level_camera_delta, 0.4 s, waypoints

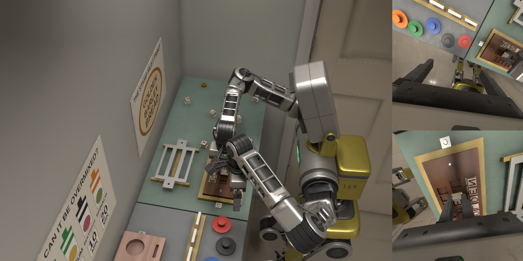R 87 1309 1082, 0 100 0, -98 0 21, 19. L 108 1139 848, 0 100 0, 4 0 100, 110. Base. Camera 1382, -1 71 70, 100 2 0

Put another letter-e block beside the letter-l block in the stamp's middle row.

R499503499500500500481 L500500500 B500500500
